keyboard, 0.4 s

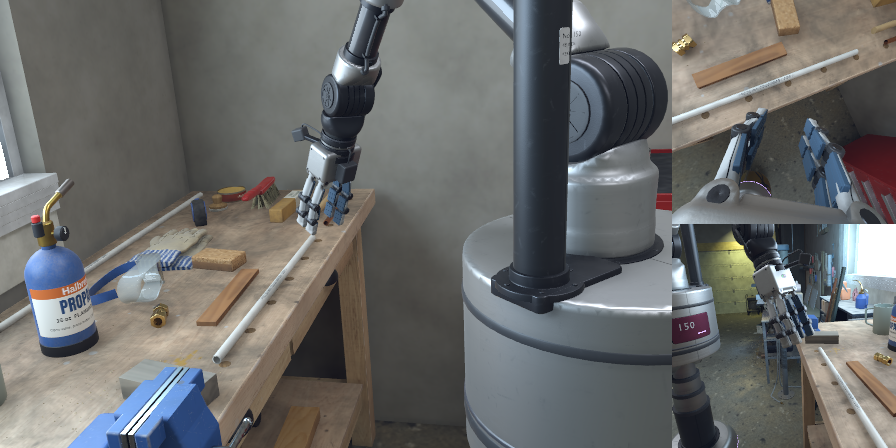R -58 381 1237, -26 91 31, 75 -1 66, 56. Camera 549, -2 31 95, 100 8 0

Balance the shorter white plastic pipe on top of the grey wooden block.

> a32 f11 w8 i5 e10 j6 x4
